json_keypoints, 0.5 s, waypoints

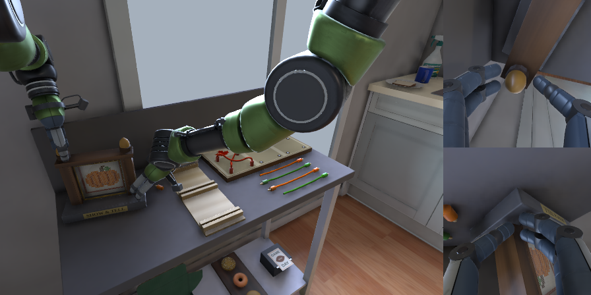R 585 15 47, 39 48 -79, -60 78 17, 6, tips 0 -12 145, 12 11 147, -12 11 146. L 662 175 194, 16 2 -99, -98 -8 -17, 40, tips 0 29 145, 12 -28 146, -12 -28 146. Base. Camera -40 125 518, 75 -46 -48, -52 -85 1
{"right": {"points": [538.0, -42.1, 141.1, 593.0, 5.0, 44.5, 577.4, 25.3, 49.1], "thumb": [0.0, -12.3, 145.1], "index": [11.5, 11.0, 146.7], "middle": [-11.5, 10.7, 146.2]}, "left": {"points": [642.0, 172.5, 312.5, 632.4, 172.7, 189.2, 691.0, 177.6, 199.0], "thumb": [0.0, 28.9, 145.1], "index": [11.5, -27.7, 146.3], "middle": [-11.5, -27.8, 146.0]}, "base": [0.0, 0.0, 0.000]}

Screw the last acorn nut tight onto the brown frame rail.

{"right": {"points": [536.4, -42.1, 133.1, 592.8, 2.3, 35.8, 574.9, 25.8, 40.7], "thumb": [0.0, -12.5, 145.2], "index": [11.5, 17.5, 151.1], "middle": [-11.5, 11.0, 146.2]}, "left": {"points": [660.9, 154.3, 312.3, 659.1, 144.5, 189.1, 668.9, 202.3, 198.7], "thumb": [0.0, 29.0, 145.1], "index": [11.5, -27.1, 146.2], "middle": [-11.5, -28.0, 146.0]}}
